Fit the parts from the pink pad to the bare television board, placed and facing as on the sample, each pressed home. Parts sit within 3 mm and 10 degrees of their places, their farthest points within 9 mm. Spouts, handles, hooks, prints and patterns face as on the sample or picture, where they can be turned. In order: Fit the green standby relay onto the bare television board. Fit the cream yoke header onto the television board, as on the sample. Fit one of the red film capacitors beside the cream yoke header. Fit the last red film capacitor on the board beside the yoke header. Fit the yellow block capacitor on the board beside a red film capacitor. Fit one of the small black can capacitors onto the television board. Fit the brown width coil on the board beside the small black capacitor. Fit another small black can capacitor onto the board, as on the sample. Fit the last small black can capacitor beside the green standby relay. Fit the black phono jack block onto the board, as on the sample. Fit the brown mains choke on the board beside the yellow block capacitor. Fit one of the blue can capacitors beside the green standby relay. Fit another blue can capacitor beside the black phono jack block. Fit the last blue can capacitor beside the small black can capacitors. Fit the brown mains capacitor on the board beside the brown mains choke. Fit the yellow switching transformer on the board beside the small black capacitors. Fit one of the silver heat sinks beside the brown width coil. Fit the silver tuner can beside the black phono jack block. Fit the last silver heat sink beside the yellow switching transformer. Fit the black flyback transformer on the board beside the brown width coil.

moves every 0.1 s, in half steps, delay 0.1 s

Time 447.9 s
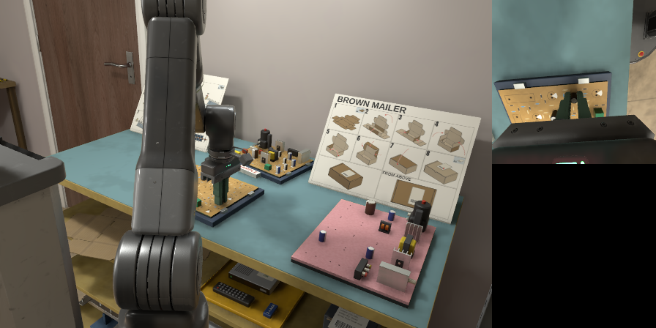C524 R488633487500600500440500420012e471505428

hold
hold
R499498498500500500512
hold
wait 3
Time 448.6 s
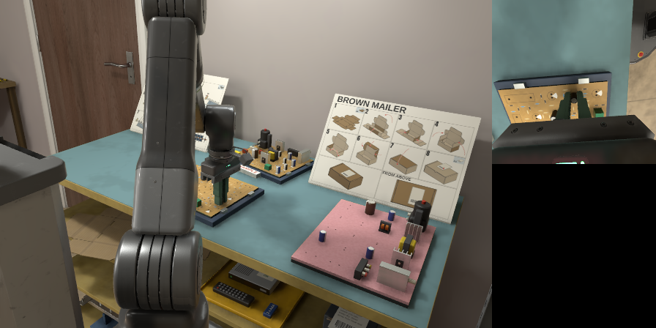C524 R488633487500600500440500420022e471505428

R501498497
R506492494
R512480488
R527462475
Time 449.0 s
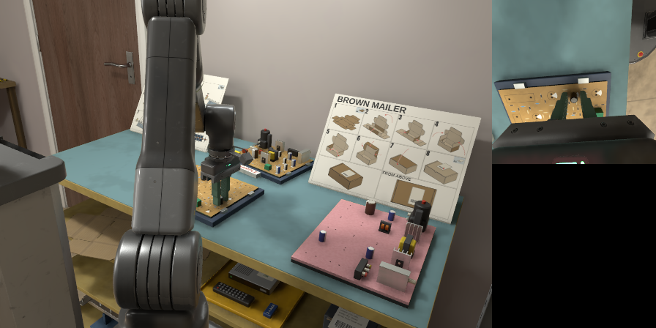C524 R488632487500600500440500420024e472504426

R549444460
R568444446
R582464438
R587484435500498500540
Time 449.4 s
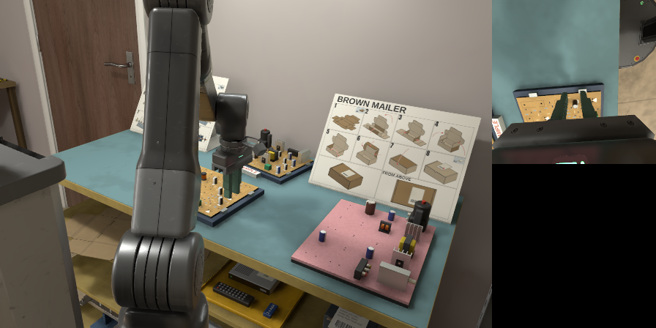C524 R497622480500600500440500420024e475499417

R590494436499498498540
R592498435499498498540
R592500435499496498531
R592500435
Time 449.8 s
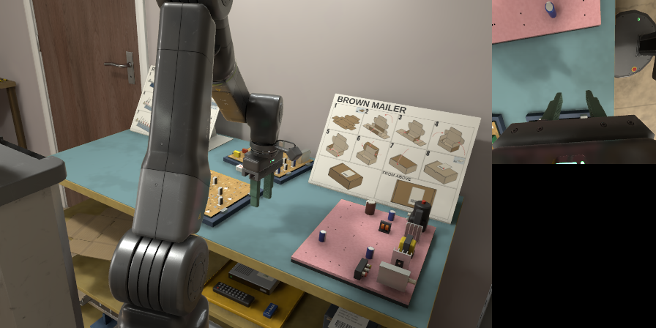C524 R519620465500600500441500419064e484496409

R592500435500496500500
R591500433
R589500430499496498500
R585500427
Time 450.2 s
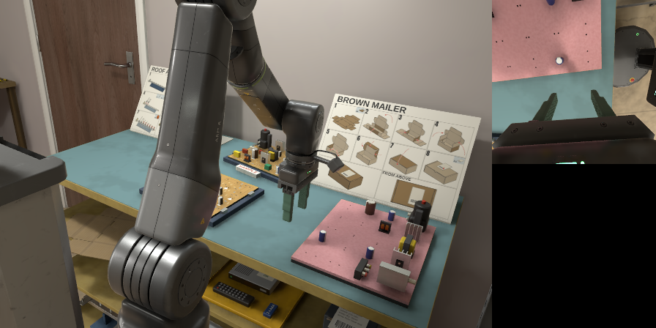C524 R538620451499600500443500418065e492496405

R581500425499498498500
R579502421500498500500
R576506419
R566512422499498498500
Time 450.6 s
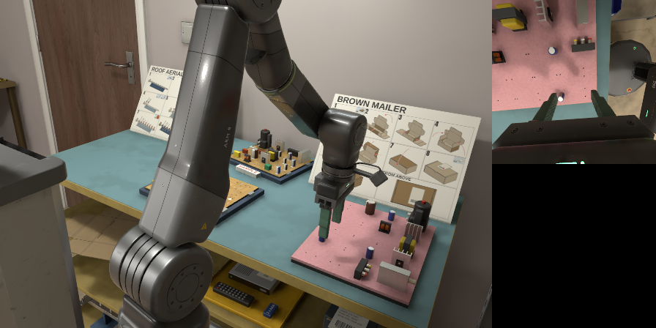C524 R556621434499600500445500417065e500497400

R552514430
R535512449
R520508470
R506504487
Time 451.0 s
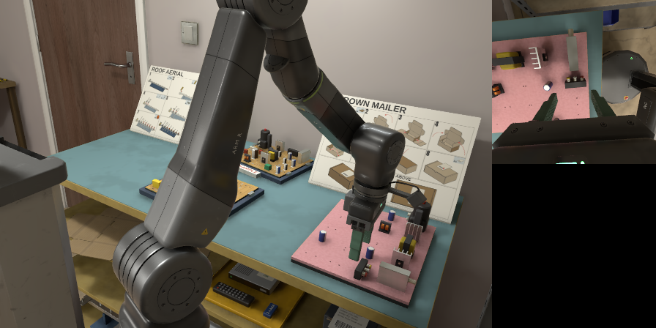C524 R566623421500600500446500416065e506498398

hold
hold
hold
hold
hold
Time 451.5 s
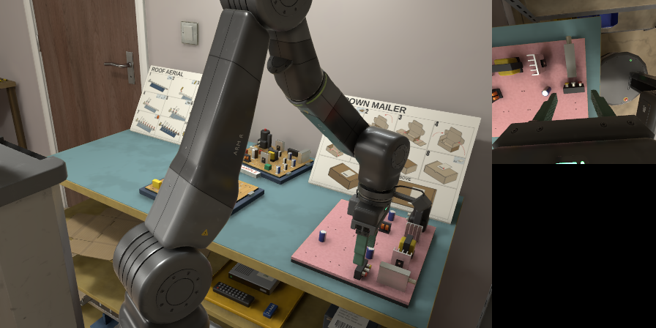C524 R566624421500600500446500416065e506498398

hold
R497500502
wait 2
R499498498
R499500498
R499504498
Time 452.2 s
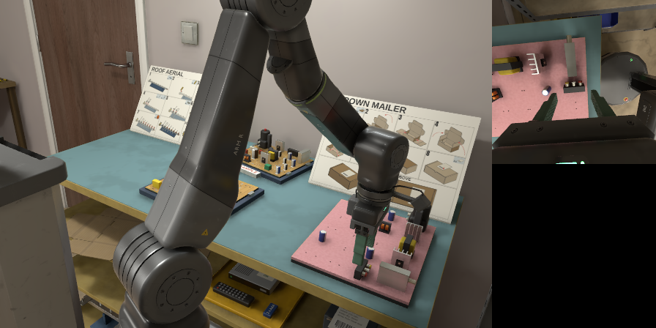C524 R566624421500600500446500416065e506498398

R497512499
R497528499
R499540498
R500540500
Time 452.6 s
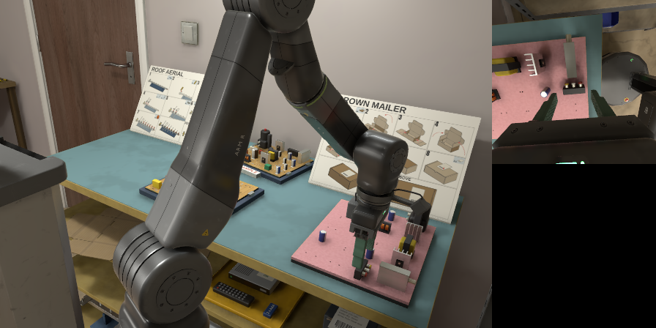C524 R566628421500600500446500416065e510500400

R500530500
R497520499
R499512498
hold
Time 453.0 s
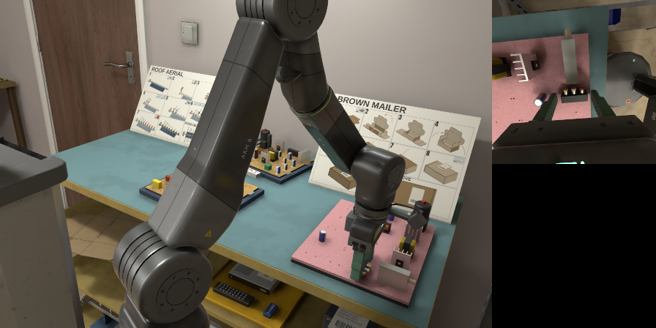C524 R566634421500600500446500416065e513502402

hold
R497498499502500499493
hold
R497498499500500500500
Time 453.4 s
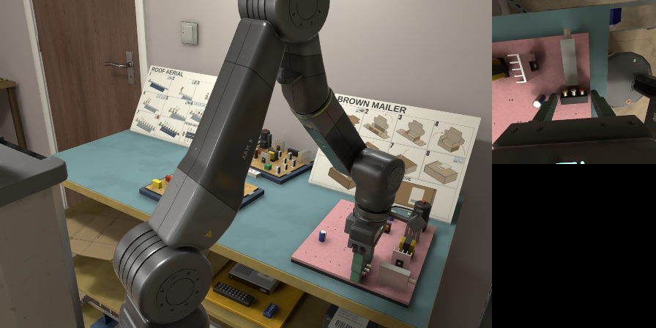C524 R566635421500600500446500416065e513502403

R498500501500500500493
hold
R499498498500500500493
R499498498
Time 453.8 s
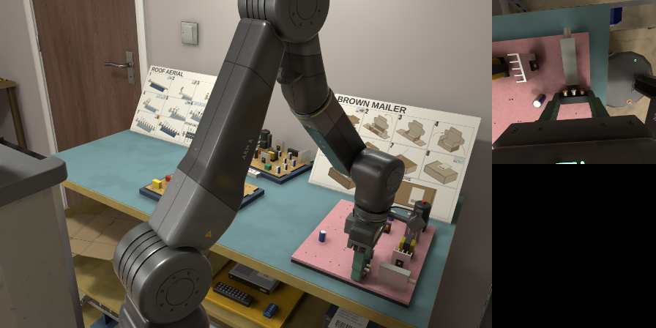C524 R566635421500600500446500416049e513502403

R499498498500500500493
hold
R497498499500500500493
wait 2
R500486500
R498470501500498500500
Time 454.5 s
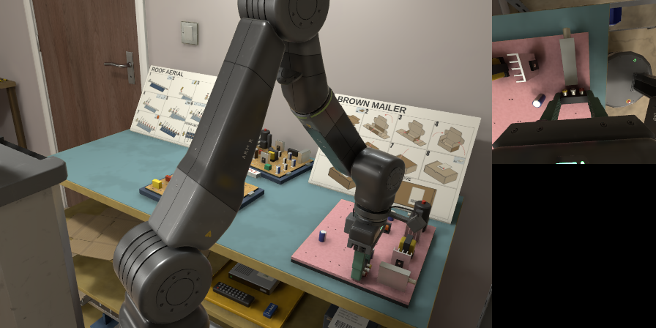C524 R566635421500600500446500416048e512502402

R489444513500492500500
R478430529500484500500
R458444555500474500500
R443470577500466500500
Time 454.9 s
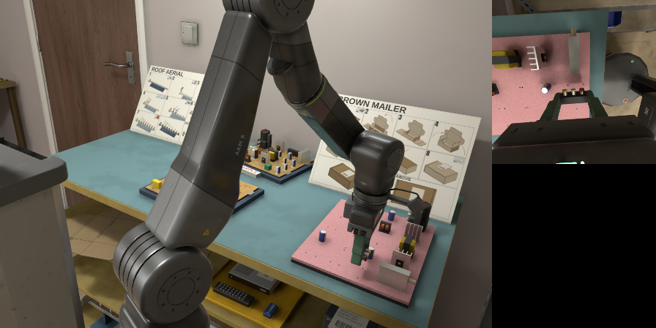C524 R563623425500600500453500412048e503498399

R435488591500464500500
R432496595500462500500
R433500595501462502500
R433500595503462501500
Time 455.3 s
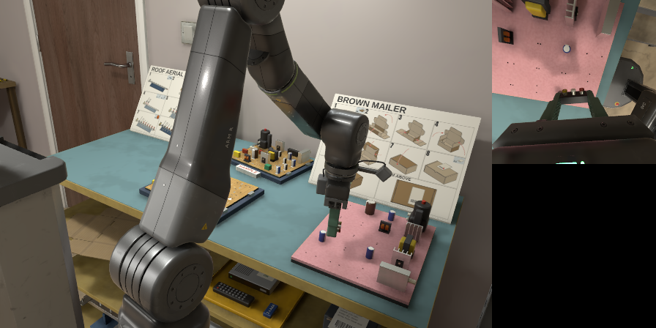C524 R550621444500600499478499402048e496498406

R433500595503464501500
R433500595500464500500
R435500596500462500500
R434500594501462502500
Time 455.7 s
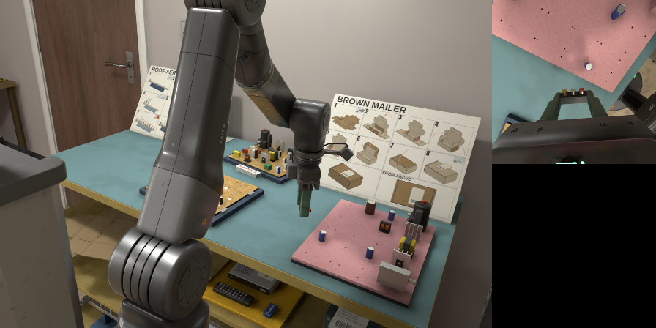C524 R536621465501600499505499400048e490500414

R434500594501462502500
R432498593501464502500
R432498593503464501500
R433498592503462501500
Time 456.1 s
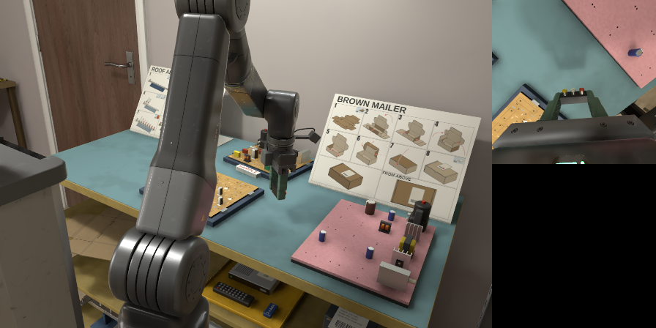C524 R523621483500600499529499404048e487503422

R434500594501462502500
R434500594500464500500
R434504594502464499500
R437506590503462501500
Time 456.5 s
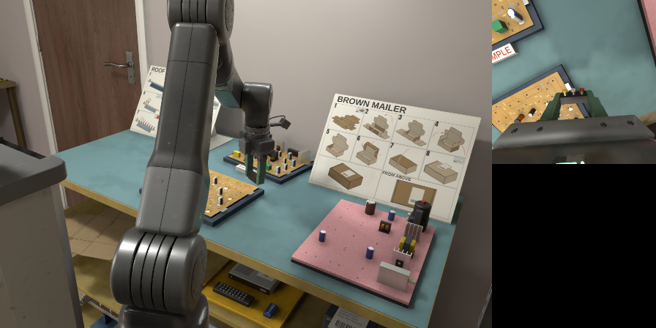C524 R507621506500600499557499418048e479510436

R444512579501462502500
R454514564501466502500
R470510540500474500500
R486504520500484500500
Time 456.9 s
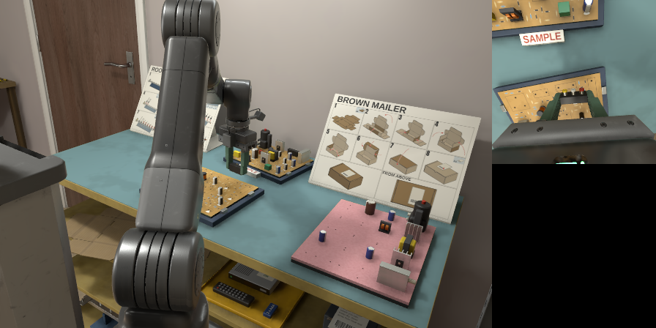C524 R496624522500600500576500436048e475518445

R496500505503492501500
hold
hold
hold
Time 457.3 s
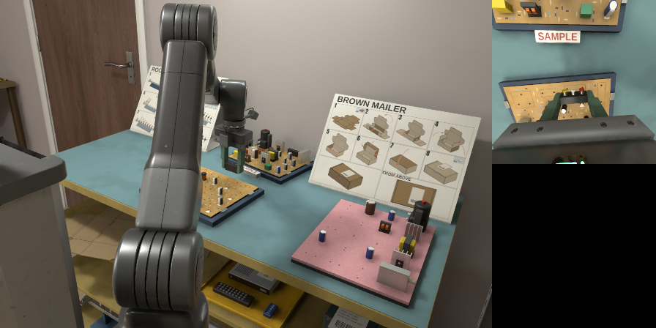C524 R495624523500600501580500440048e475518446

hold
hold
hold
R502498496
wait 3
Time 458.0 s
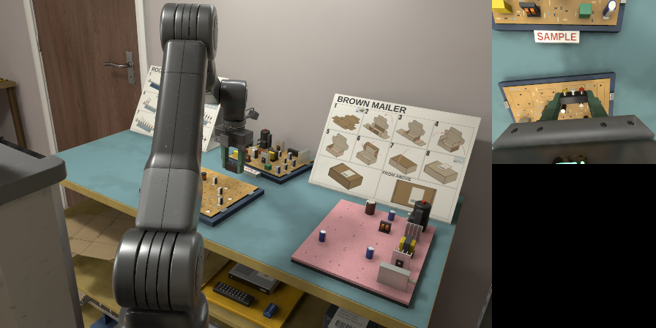C524 R495624523500600501580500440048e475518446

R501504497498500501500
R500514496
R500522496498500501500
R500524496
R501520497
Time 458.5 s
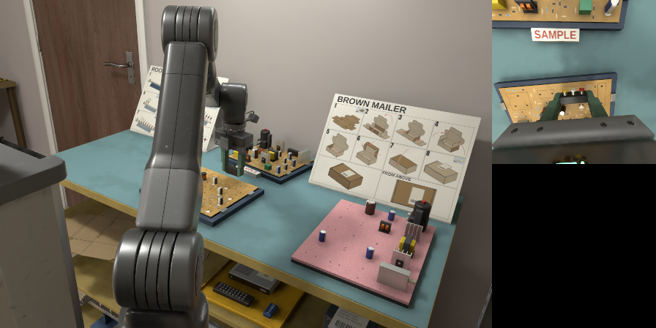C524 R495627523499600499580500440048e475519447

R501514497
R501510497
R501512497
R501516497
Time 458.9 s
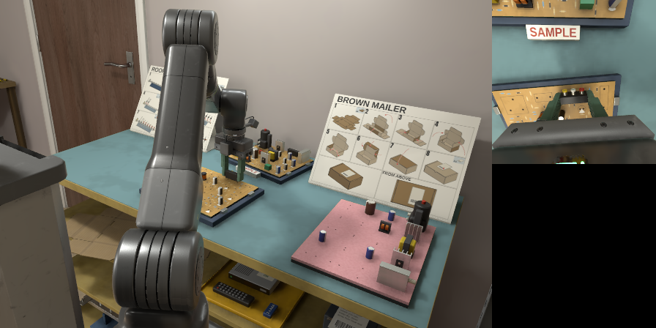C524 R495631523499600499580500440048e475521449

R501520497
R501526497
R500534496
R500538496
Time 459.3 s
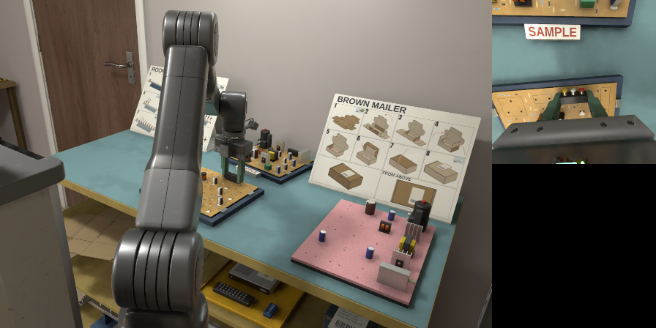C524 R495632523500600500580501440048e475521450

hold
R500528496
R500520496
R500518496
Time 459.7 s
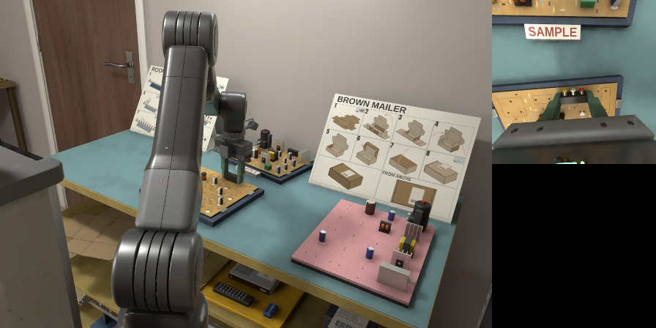C524 R495633523500600500580500440048e475522450

hold
hold
R500506496
R500498496
R500496496
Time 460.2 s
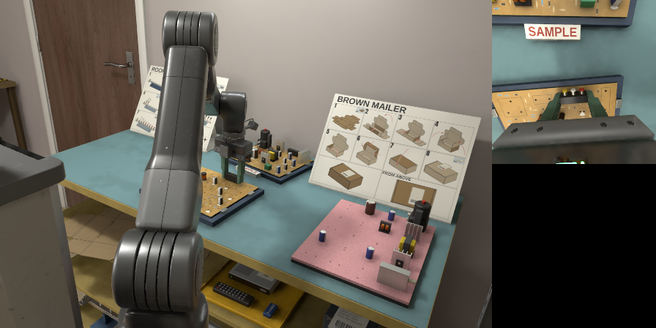C524 R495633523500600500580500440048e475521449

hold
R500496496497500502500
hold
hold
R500496496498500501511
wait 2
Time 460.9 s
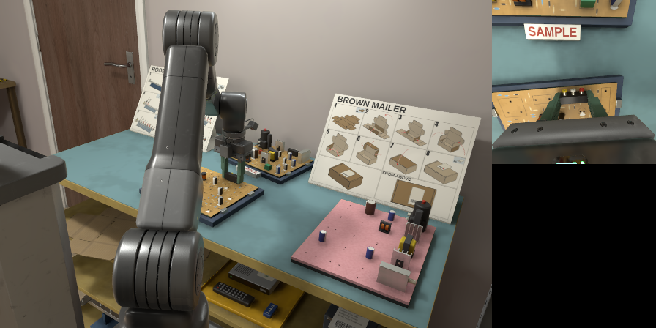C524 R495633523500600500580500440049e475521449

hold
R502496499
R502486499
R501472497
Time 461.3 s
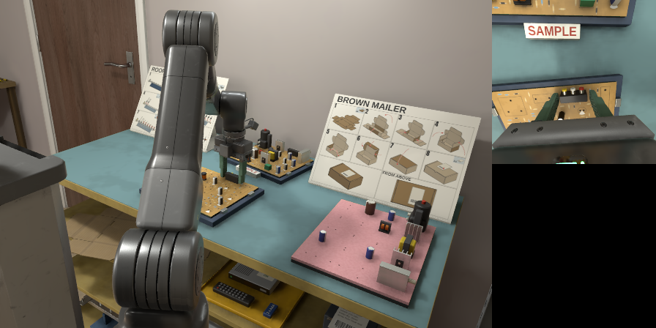C524 R495632523499600499580500440059e475521449

R502450496
R509438492500500500493
R534452478
R558478461
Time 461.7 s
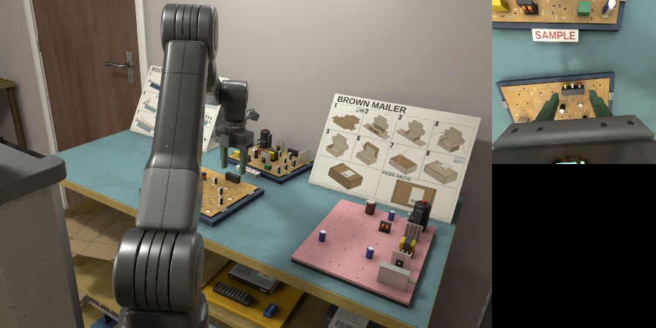C524 R496622522499600499580500440059e476516444

R581492448
R591498442500498500493
R597498439
R596498437500498500493
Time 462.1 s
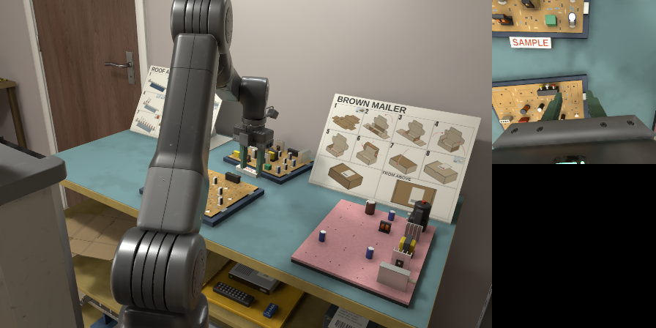C524 R514620511499600499580501440046e485512438

R596498437
R596500438499498498500
R597500439499496498500
R597498439
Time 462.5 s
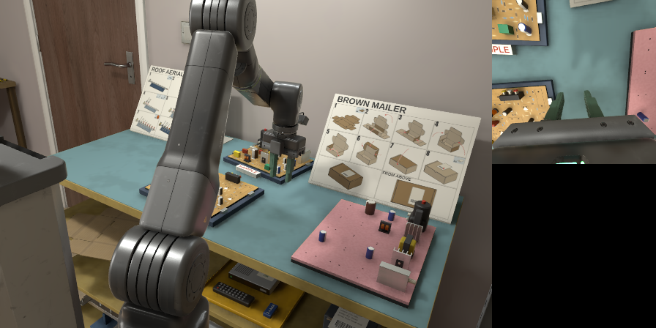C524 R532620500499600499581501441039e492511434

R597498439502498499500
R595498440502496499500
R594498439
R595498440499498498500
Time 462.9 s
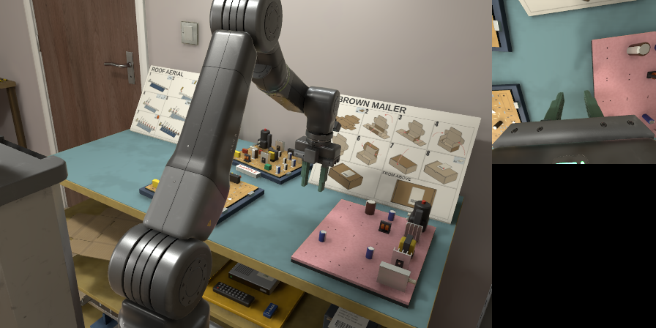C524 R555620486499600500583501444039e505511428

R597500439499498498500
R595500440
R595504440500498500500
R591508442
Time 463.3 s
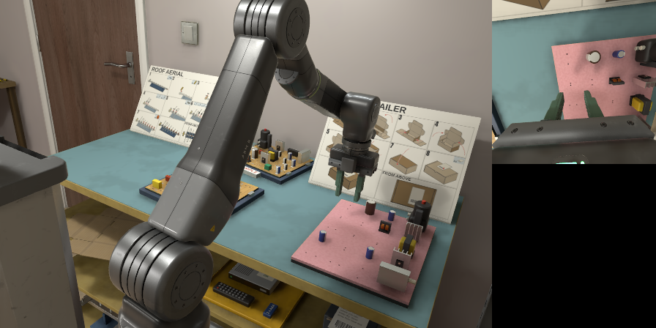C524 R575620473499600500584501445039e516513424

R580512447
R564512458501500497500
R540510474
R520506486
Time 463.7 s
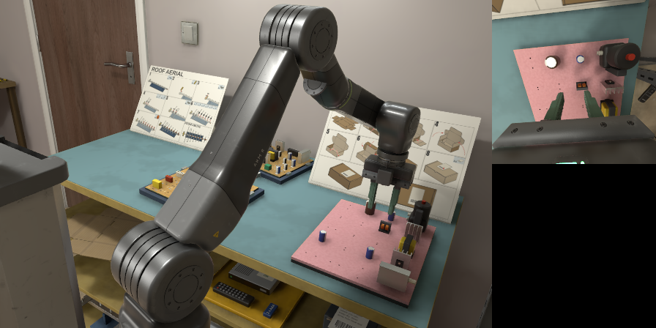C524 R590623464499600500584501445039e523516422

hold
R499498498
hold
hold
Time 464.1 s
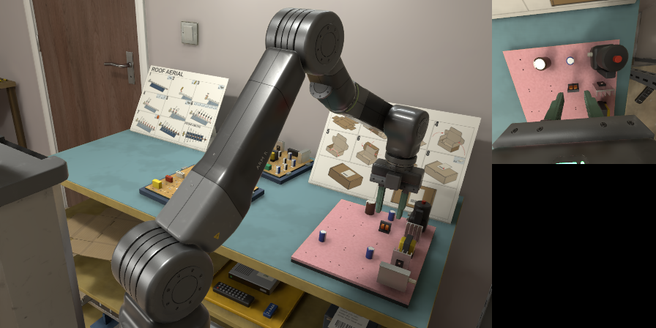C524 R593624462500600500584500445039e525517421

hold
hold
R496498500
hold
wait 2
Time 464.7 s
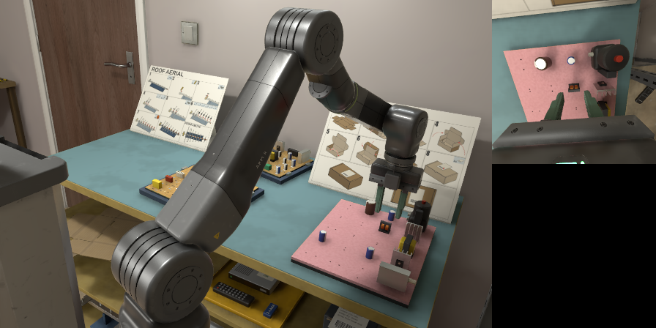C524 R593624462500600500584500445039e524517421

R497504499
R497512499
R497528499
R497540499
R497540499
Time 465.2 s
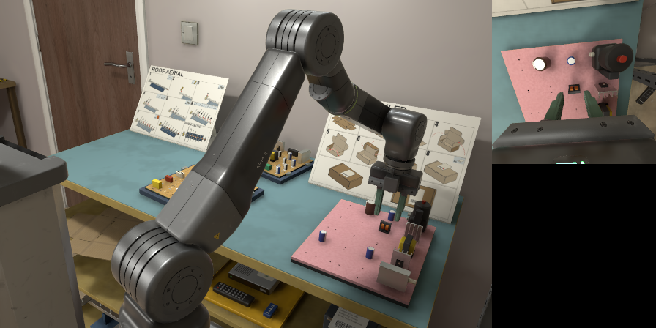C524 R593628462500600500584500445039e526519423

R500530500
R499518498
R499510498
R497504499
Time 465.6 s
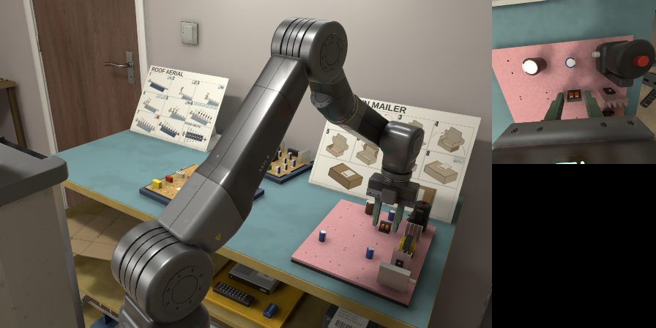C524 R593634462500600500584500445039e527521424

hold
hold
R500498500500498500493
hold
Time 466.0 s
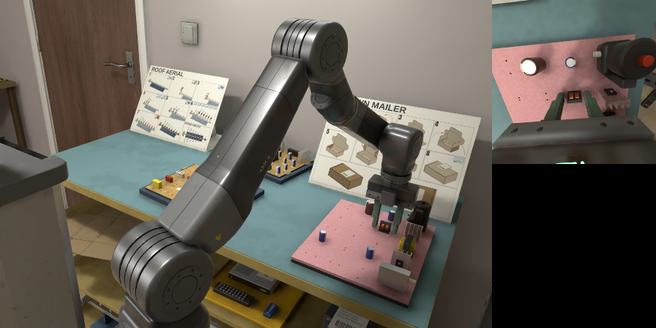C524 R593635462500600500584500446039e528522425

hold
hold
R497496499500500500493
hold
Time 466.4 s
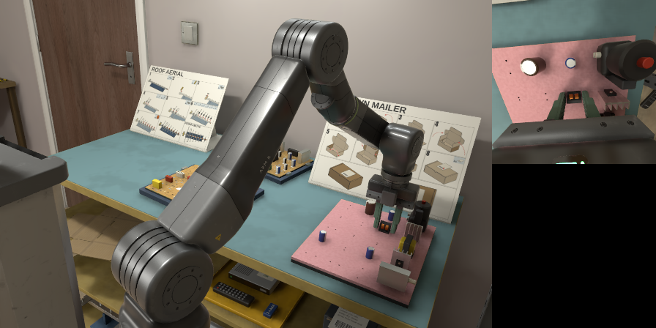C524 R593635462500600500584500446026e528522425

R497498499500500500493
hold
R497498499500500500493
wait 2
R497486499
R496470500
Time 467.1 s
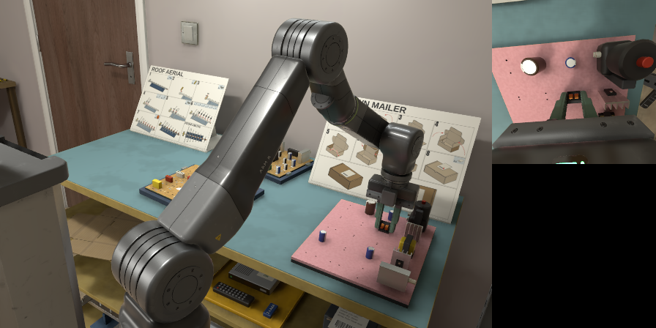C524 R593635462500600500584500446025e528522425

R483444503
R466430508
R436442517
R407470524
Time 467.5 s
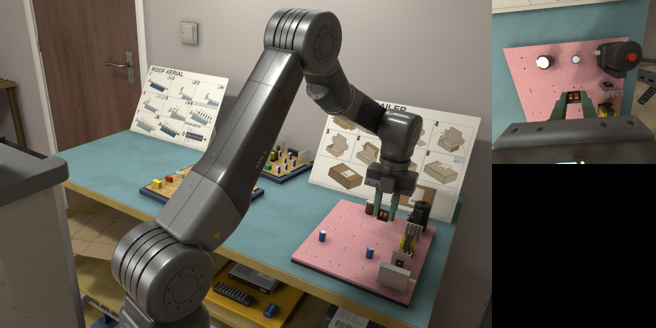C524 R588623464500600500584500446025e520514421

R392488528500502500500
R387496529
R389498528
R389498528
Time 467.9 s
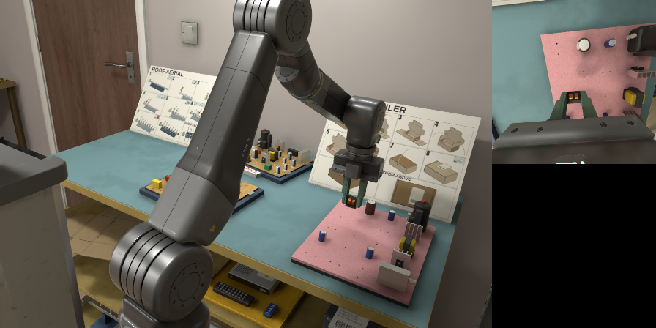C524 R565621470500600500584500445025e506507421

R389498528500502500500
R388498530
R388500530501502502500
R390498529501502502500
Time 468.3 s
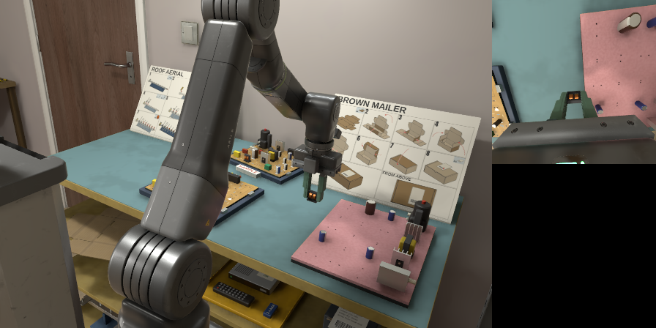C524 R542621476501600500583499445025e494503421

R391498527
R389498528500504500500
R389500528
R390500529
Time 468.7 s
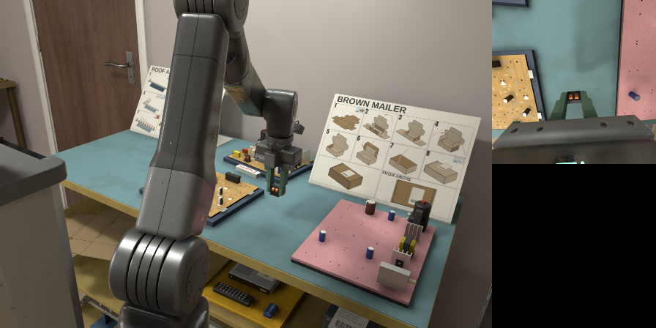C524 R518621482501600500582499443025e483501421

R392498528501502502500
R389498528
R389498528501502502500
R390498529
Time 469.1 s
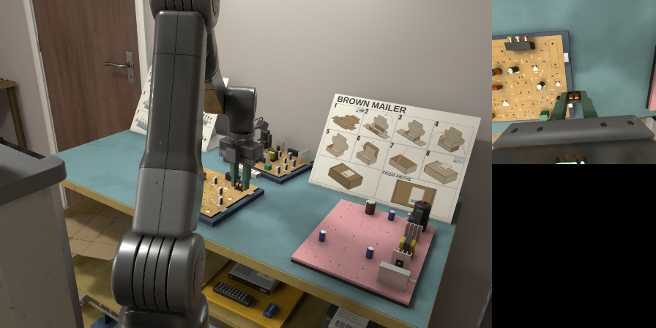C524 R498621488501600500581499442025e475501422

R392498528501502502500
R392500528
R391504527500502500500
R393508527
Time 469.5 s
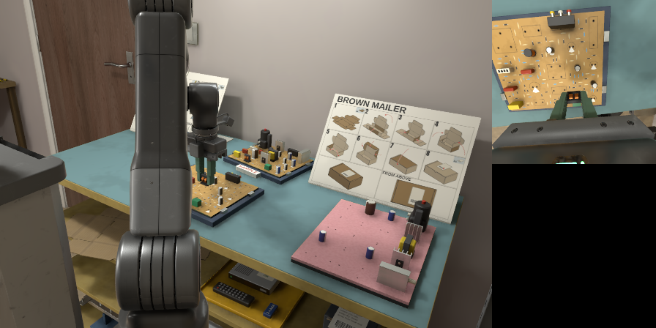C524 R471621495500600500580500441025e463503425

R407510524
R425512518
R451510512
R475506505
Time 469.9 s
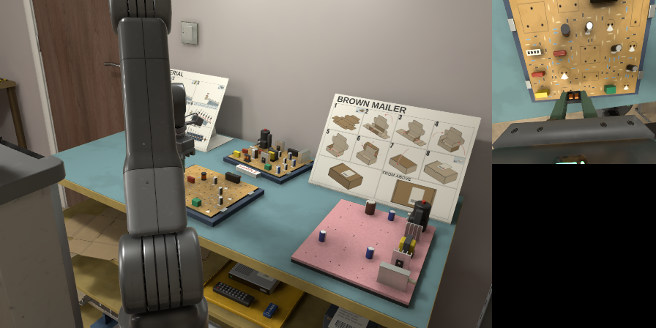C524 R452623500501600500580499440025e455506429

R493502500
hold
hold
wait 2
R505498497
